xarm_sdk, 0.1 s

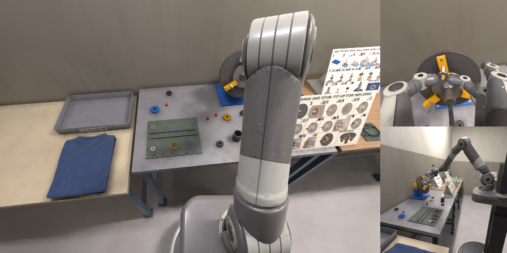R 798 -155 1184, 90 10 -43, 0 -97 -24, 17, tips 0 -23 158, 30 95 176, 0 18 160, -30 94 177. Base. Head 0 54. Camera 14 156 1694, 59 0 -81, 0 -100 0
arm.set_servo_cartesian([798.2, -155.5, 1184.4, -150.8, -60.8, -26.0])
arm.set_gripper_position(97)
arm.move_thumb(0.0, -22.8, 157.8)
arm.move_index(30.3, 95.3, 176.5)
arm.move_middle(0.0, 17.8, 160.1)
arm.move_ring(-30.3, 94.4, 176.5)
base.move(0.0, 0.0, 0.0)
head.move(-0.1, 53.9)

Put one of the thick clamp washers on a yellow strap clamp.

arm.set_servo_cartesian([805.3, -154.5, 1180.4, -150.7, -61.1, -26.3])
arm.set_gripper_position(15)
arm.move_thumb(0.0, -18.7, 155.5)
arm.move_index(30.3, 95.2, 176.5)
arm.move_middle(0.0, 10.1, 156.5)
arm.move_ring(-30.3, 95.1, 175.9)
base.move(-0.1, 0.0, 0.0)
